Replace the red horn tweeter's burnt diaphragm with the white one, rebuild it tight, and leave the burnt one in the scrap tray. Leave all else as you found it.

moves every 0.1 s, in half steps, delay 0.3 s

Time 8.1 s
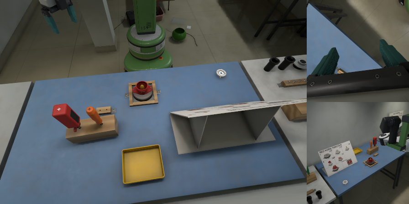C559 R402600408491600498548506587094e488556411

hold
R508496473497498510500
R519492433493496525500
R528488404493494535500
R530488398491494539500e585530516
R533486401489494540500e580528519
R538484405488492538500
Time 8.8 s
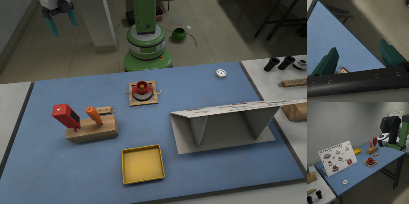C559 R404599399480598495546514588094e494558411

R539484409487492536500
R540484411484492536500
R540482415484490536500
R542482421484490536500e543544536
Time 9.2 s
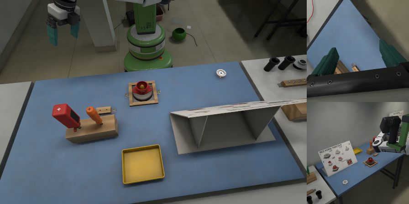C559 R412596376452586485533534588094e513567417

R543482426483488534500
R544482427483488534500
R543482433481488533500
R545480436481486533500
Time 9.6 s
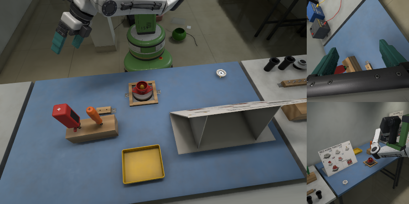C559 R421592358433569471516551585094e522576424

R543480440481484533500
R544480442481484533500e500542534
R545480446480482531500
R547478449480480531500
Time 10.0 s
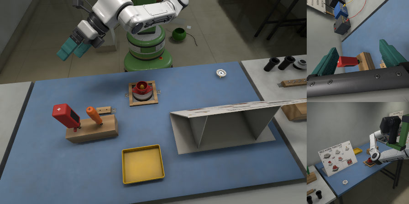C559 R431588345423547456494563578094e524587432

R545478453482480530500
R546478455482478527500
R547478459482478527500
R548478464482476527500
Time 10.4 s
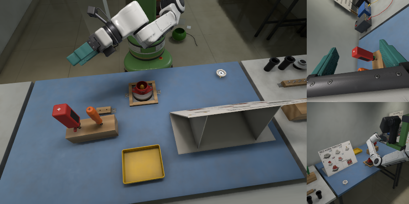C559 R440584334422522441470569566094e521595439

R549476465482474527500
R553476467484472526500
R555478471486472525500
R559478476487470524500
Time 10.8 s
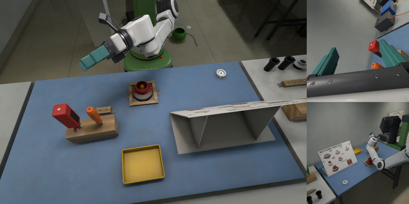C559 R449580326430502429449568553094e517600442

R561480479489470525500
R566482483490468524500
R571486486492468523500
R575486491495468523500
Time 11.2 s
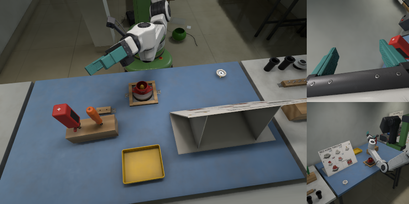C559 R463575320450482416426560531094e506608448

R582498498497466524500
R591512507499466523500
R598528517501468522500
R599534523501468522500
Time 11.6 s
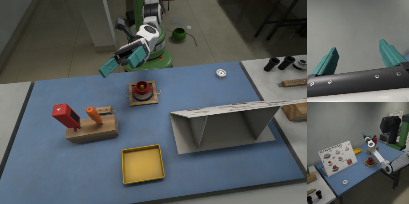C559 R477573317471473408414549513094e498611451

R598536528503468522500
R598540534505468521500
R599538540505466521500
R596536545505466521500
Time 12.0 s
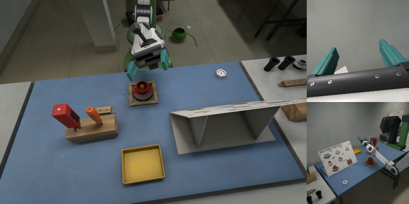C559 R500581322500472404406534490094e483615458

R590536551506466523500
R583536559506466523500
R572536564509466523500
R565536571512468524500
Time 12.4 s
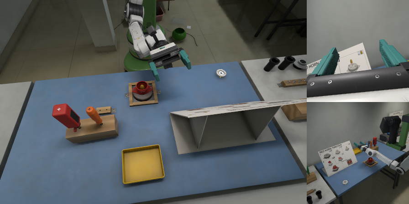C559 R521590331527478406407520469094e470614461

R559536576512468524500
R555536581512468524500
R546538585512468524500
R541538593513470525500
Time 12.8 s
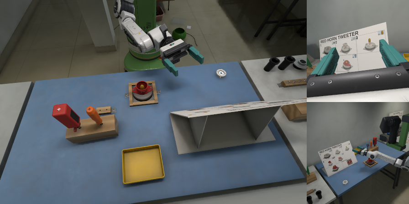C559 R535598346550492414414509450094e456610463

R535536598513470525500
R536536602513470525500
R530536604515470524500
R526534609515470524500e448454493
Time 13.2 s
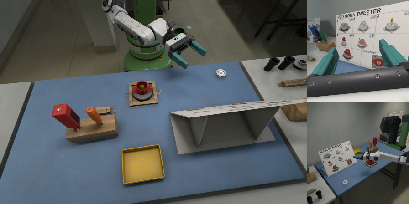C559 R543606362565507424424502435094e446605463

R521532613516470526500e451452490
R518532615516470526500e460456489
R514532617516470526500e465460488
R508530619515472524500e469460488
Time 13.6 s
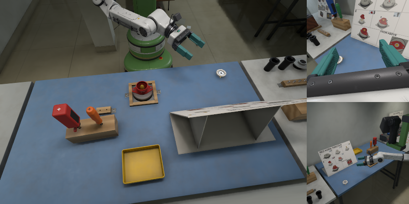C559 R550615387577529443441498419094e434595464

R505526621515472524500e474460487
R502524621515470524500e480464485
R502520599512476521500e487474485
R499508554505486511500e494484487
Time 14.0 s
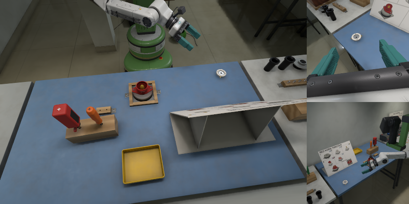C559 R552621409579546460456498410094e429590463

R500500517502494503500
hold
hold
hold
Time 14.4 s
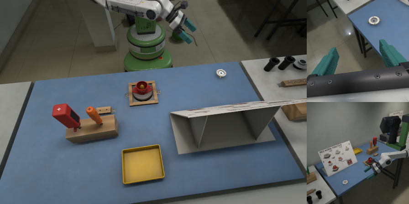C559 R552625425578557474468500405094e426585461

hold
B503496500
B507489500
B513482500
B519475500
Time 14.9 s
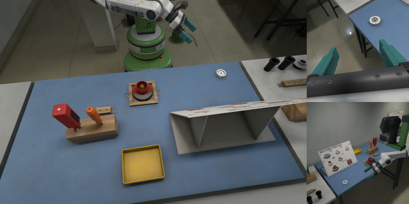C559 R552625425578558475469500405094e425585460

B523467500
B528460500
B532455501
B535451501
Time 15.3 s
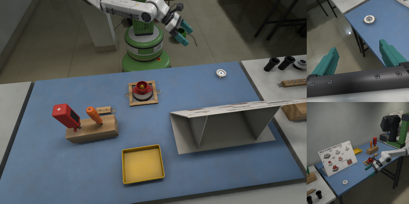C559 R543625417578558475469500405094e416585451

B537448500
B539445500
B540444500
B539445500
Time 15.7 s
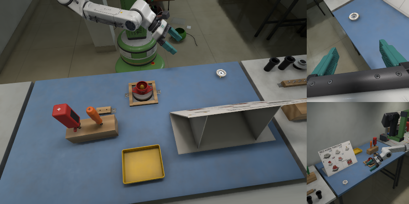C559 R525624401578558475469500405094e397585434

B537447500
B536450500
B533454500
B529459500
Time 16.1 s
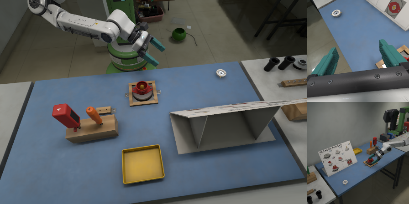C559 R503625381578557475469500405094e375585414

B525465500
B520472500
B514480500
B508488500
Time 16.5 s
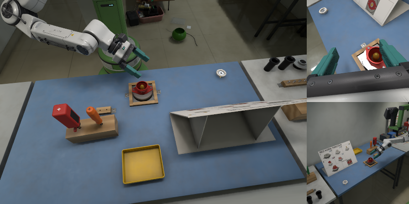C559 R488624366578557475469500405094e362585402

hold
hold
hold
hold
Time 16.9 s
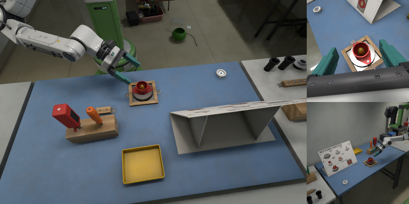C559 R479625359578557475469500405094e354585394

R455502488501490512491
R411504475501480526500
R386504463501476533500e456324431
R394502465502476530500e472352456
